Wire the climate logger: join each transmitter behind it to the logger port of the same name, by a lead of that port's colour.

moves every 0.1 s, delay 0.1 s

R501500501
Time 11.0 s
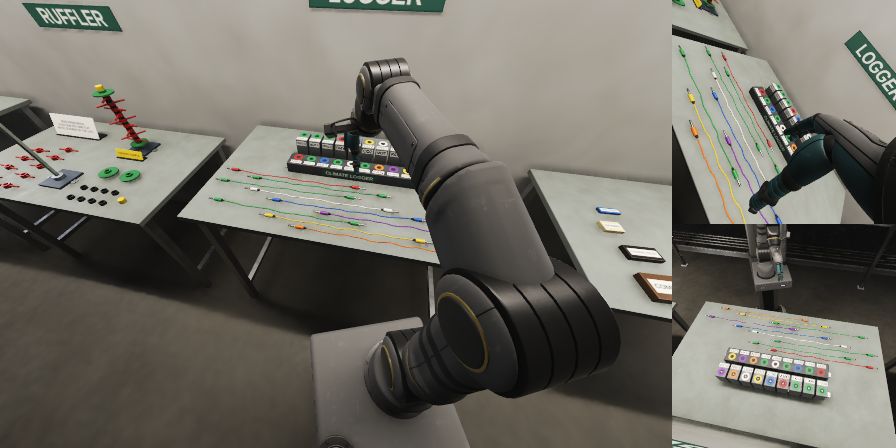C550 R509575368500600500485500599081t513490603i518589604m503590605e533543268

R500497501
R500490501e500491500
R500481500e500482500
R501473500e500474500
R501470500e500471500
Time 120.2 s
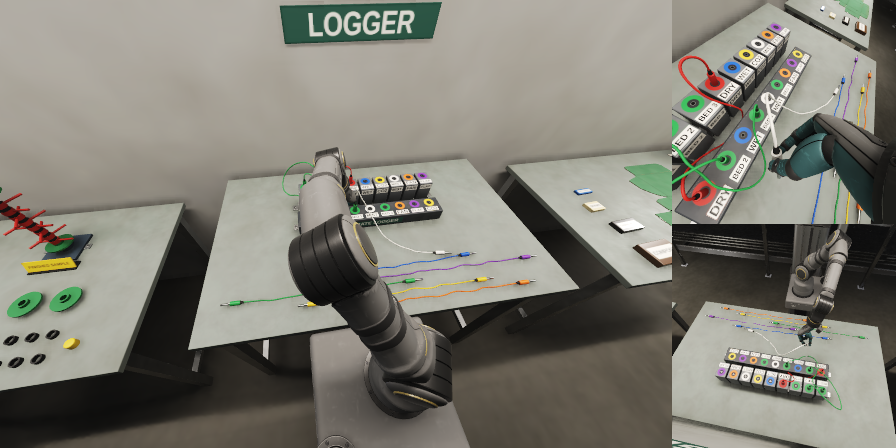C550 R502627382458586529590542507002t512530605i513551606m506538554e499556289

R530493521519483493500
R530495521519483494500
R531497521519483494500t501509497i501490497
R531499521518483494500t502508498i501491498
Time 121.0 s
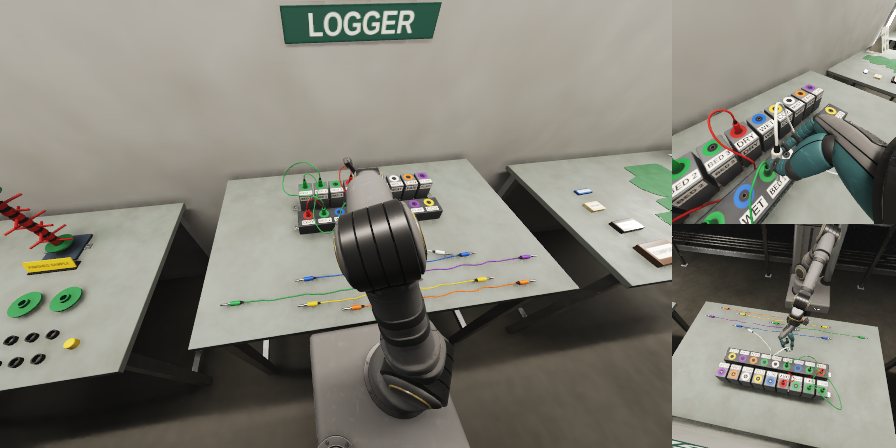C550 R520625396455577545583517553002t513530605i513552607m506538554e511550289

R528508520515487495500t500511496i502486495
R526510519513489495500t501514495i503484494
R524517518510492497500t501515495i503484494e536507525
R522526516507495499500m500500499e525512528
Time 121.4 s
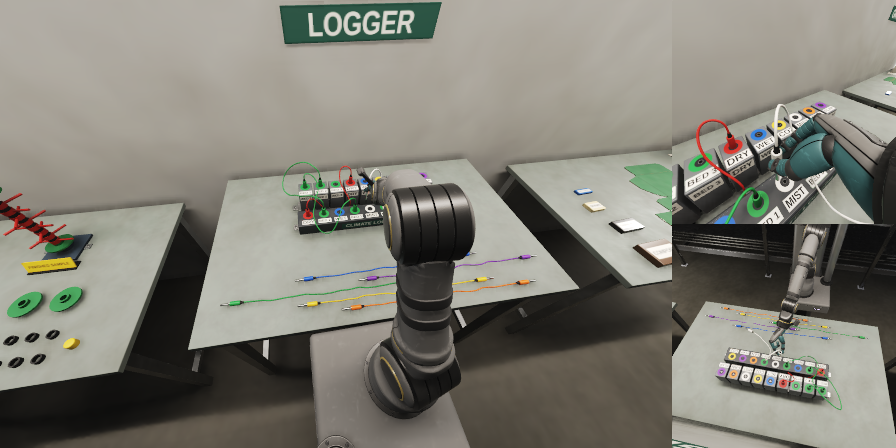C550 R529629402453573550575503566002t513530605i514551606m506538554e526549296

R516530512t500511496i501488496e514514527
R510528507t500507498i500492498e507512521
R505519503t501508498m500500501e503508513
Re501504507
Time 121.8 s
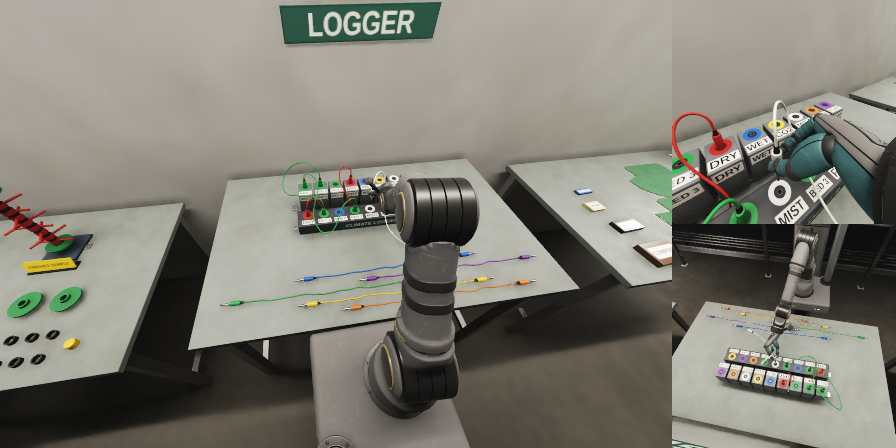C550 R533637406452571552573500568003t513529605i513551606m506538553e532553304

hold
hold
hold
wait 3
R499500500
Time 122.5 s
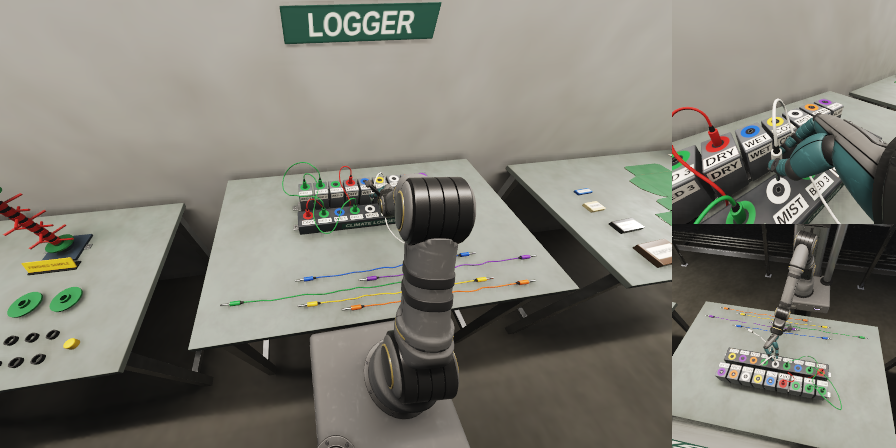C550 R534639406452571552573500568002t513530605i513551606m506538554e532554306

hold
hold
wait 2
R500505500
R500511500
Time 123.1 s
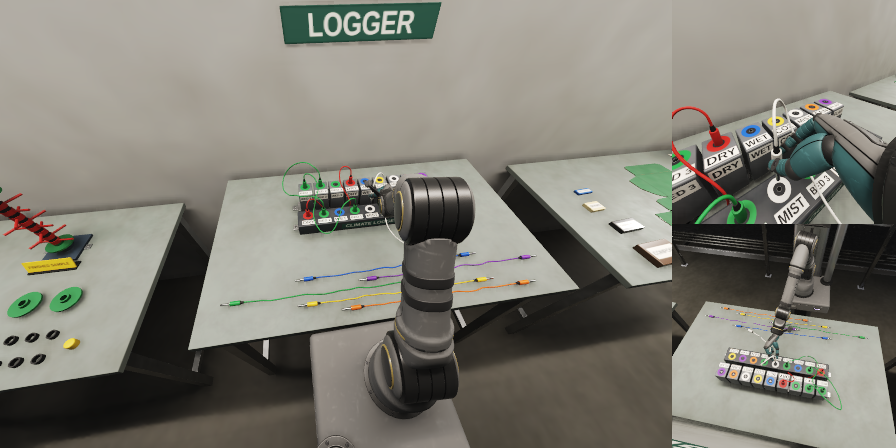C550 R533639406452571552573500568002t513530605i513551606m506538554e532554306

R500515500
R501516500t500508497m500500501
R501513500
R501511500
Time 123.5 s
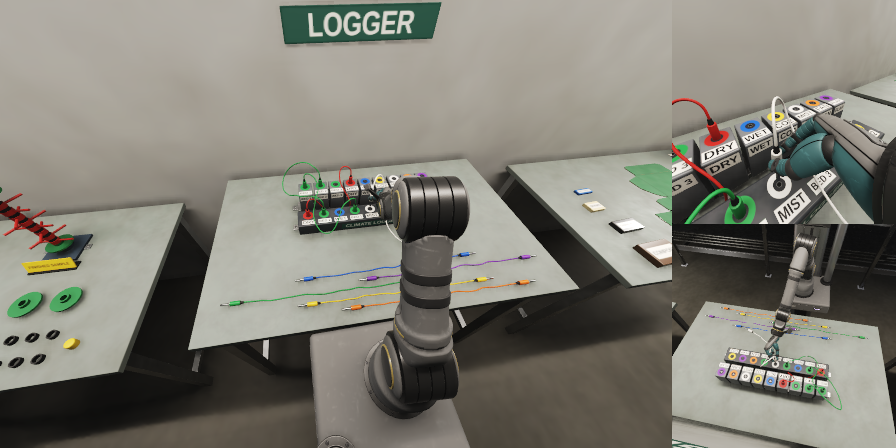C550 R533643406452571552573500568002t513530605i513551606m506538554e531555308

R500509500
R500508500
hold
hold
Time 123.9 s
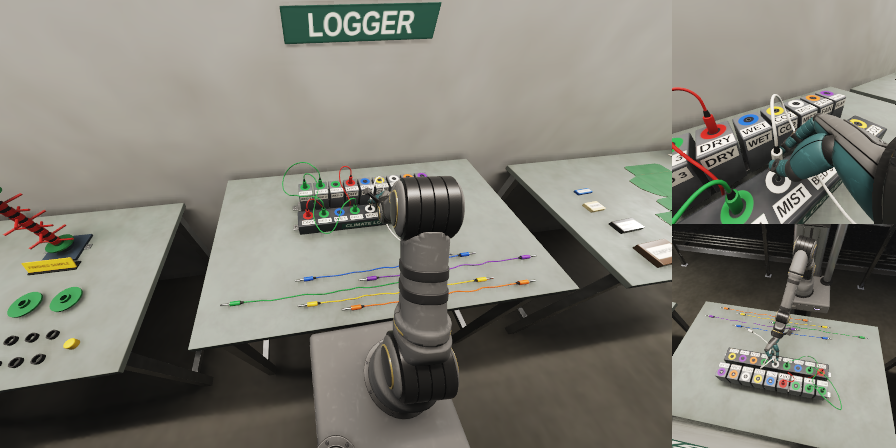C550 R533646406452571552573500568002t513530604i513551607m506538555e531557310

hold
hold
R500502499t501512496i503486495
R500503498t502519493i504480492
R499506498t502521492i504478491m500500499
